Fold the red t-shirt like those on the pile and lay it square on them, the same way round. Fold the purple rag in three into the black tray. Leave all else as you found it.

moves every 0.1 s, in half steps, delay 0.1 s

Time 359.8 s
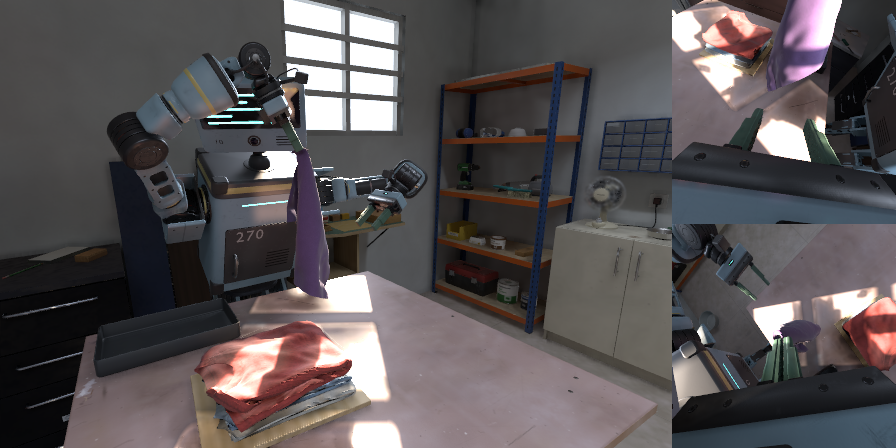C514 R478506465541590518505517402002e392498444 L522560496437559450438500579057e566540598

R503502495509532508500 L495498497501494498500
R503504495509532508500 L495500497501494498500
R503504495509534508500 L493500496503494499500
R502502497509534508500 L495498497501494498500
R502502497508534510500e501484513 L495498497501496498500
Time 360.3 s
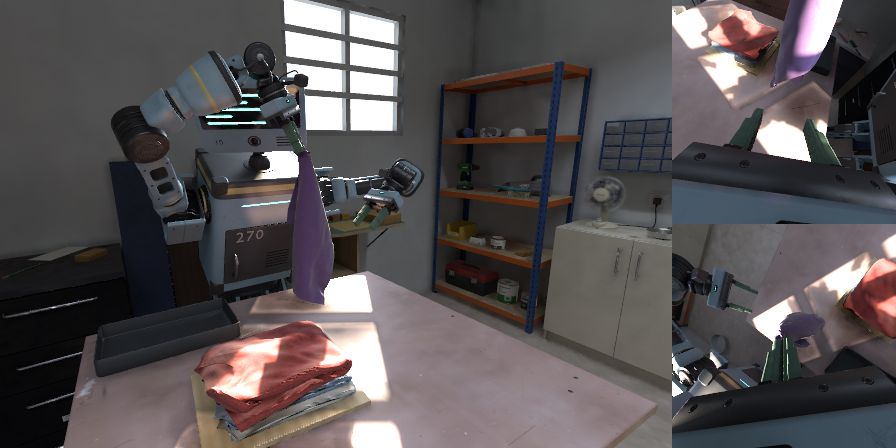C514 R479507464537592512469525408002e393494447 L520560495441561447433500575057e566540598

R502502497508532510500 L495498497500496500500
R503504495508532505500 L493500496500494500500
R504504493508534503500 L492502495501494498500
R504502493508536503500e507502500 L492498495501494498500
R503502495507536504500e509502501 L491498496501494498497
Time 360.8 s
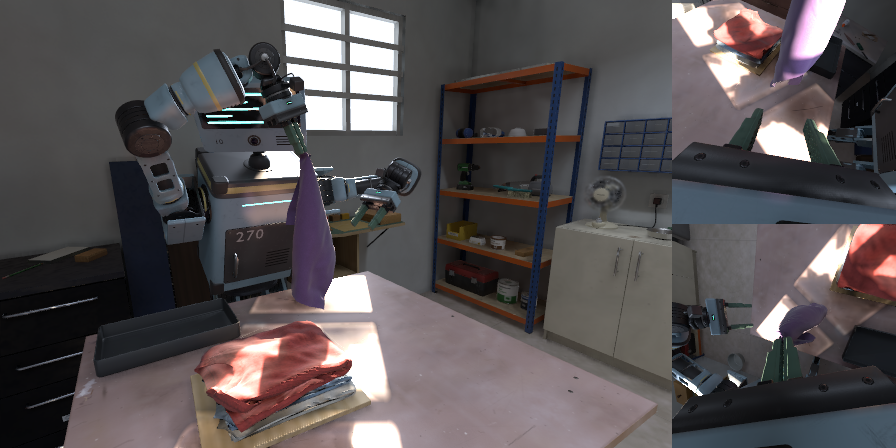C514 R480508463535593508443528423002e393492449 L519560494444562445430500572057e566539598

R506504494505534503500 L492498497501494498500
R506502494506534502500 L492498495500496500500
R503502495506534502500 L492498495500496500500
R504502493506534502500 L492500495502494501500
R506504494506534502500 L491498496501494498500
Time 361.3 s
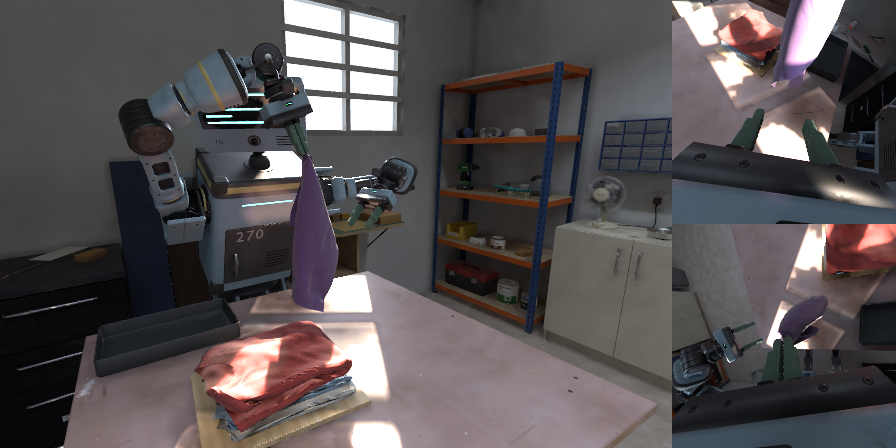C514 R481508461534594502420530448002e395491450 L516559492447563443427500568054e566538596

R505504496505534503500 L492498497501494498500
R503502495505534503500e511502502 L493498496500494500500
R503502495506536502500e515510495 L492500495500494500500e500488496
R504504493508536503500 L492500495501494498500
R503502495508534503500 L492498495501496498497
